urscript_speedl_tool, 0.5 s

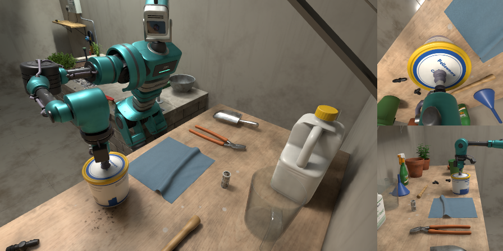R -202 399 395, 3 100 -4, 93 -1 37, 0. Camera 505, 2 54 84, 100 -4 0

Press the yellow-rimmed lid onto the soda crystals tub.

speedl(in_tool([0.001, 0.000, 0.006, 0.00, 0.00, 0.00]), a=5)
rq_move(0)
